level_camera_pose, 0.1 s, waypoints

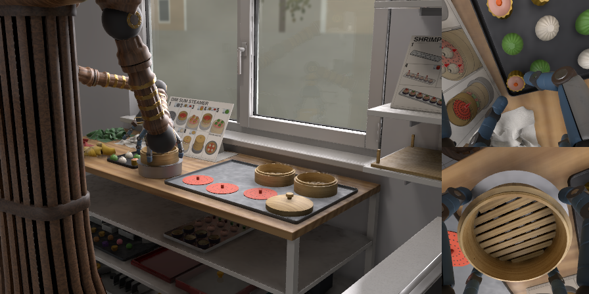R -272 577 2163, 0 100 0, 32 0 95, 179, tips 0 -100 179, 99 0 179, 0 99 179, -99 0 179. L -361 608 2519, 4 100 -1, -25 0 -97, 46, tips 0 33 179, 146 0 157, 0 -33 178, -144 0 159. Base. Camera 670, 0 25 97, 100 0 0
R432644791500600500532500595179t500500500i500500500m500500500r500500500 L410652880504600499475500403046t500500500i500500500m500500500r500500500 B500500500

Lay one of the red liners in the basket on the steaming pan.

R433634791500600500532500595180r499500500 L410652879504600499476500403046t500500499i501500500r498500498
